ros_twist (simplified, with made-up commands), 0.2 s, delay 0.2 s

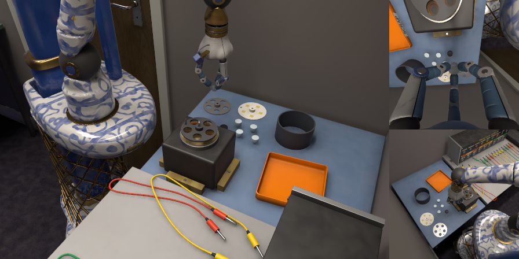R 313 277 968, 0 -1 -100, -97 23 -1, 18, tips 0 -17 146, 15 9 147, -15 9 147. Base. Camera 921 -311 1516, -58 49 -65, 65 76 -1

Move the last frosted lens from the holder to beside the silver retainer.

twist: {linear: {x: -0.044, y: 0.120, z: -0.181}, angular: {x: 0.00, y: 0.00, z: 0.00}}
gripper: {position: 0.003}
thumb: {thumb_x: 0.000, thumb_y: 0.000, thumb_z: 0.000}
index: {index_x: 0.000, index_y: 0.000, index_z: 0.000}
middle: {middle_x: 0.000, middle_y: 0.000, middle_z: 0.000}
cmd_vel: {linear: {x: 0.000, y: 0.000}, angular: {z: 0.00}}
